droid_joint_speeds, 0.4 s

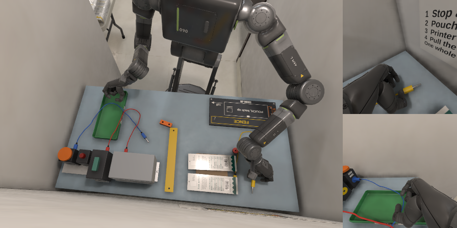R joints -8 14 -16 131 -37 -99 112, 363 -301 107, 60 -3 -80, -5 -100 0, 13, tips 17 27 107, 17 67 108, 7 43 74, -10 40 66, -22 40 59. L joints 44 55 -67 87 25 -85 142, 485 461 30, 35 4 -94, 11 -99 0, 12, tips 17 -28 106, 17 -66 108, 6 -43 74, -10 -40 66, -21 -39 60. Torso joints 347. Base. Camera 682 132 971, -37 -14 -92, -34 94 -1

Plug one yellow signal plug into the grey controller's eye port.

[0.00, 0.00, 0.00, 0.00, 0.00, 0.00, 0.00, 0.86, 0.000, 0.000, 0.000, 0.000, 0.000, 0.000, 0.000, 0.000, 0.000, 0.000, 0.000, 0.000, 0.000, 0.000, 0.000, -0.04, -0.15, -0.02, -0.25, -0.08, 0.16, -0.03, 0.92, 0.003, -0.011, 0.000, 0.003, 0.010, 0.000, 0.000, 0.000, 0.000, 0.000, 0.000, 0.000, 0.000, 0.000, 0.000, 0.000, 0.000, 0.000, 0.000]
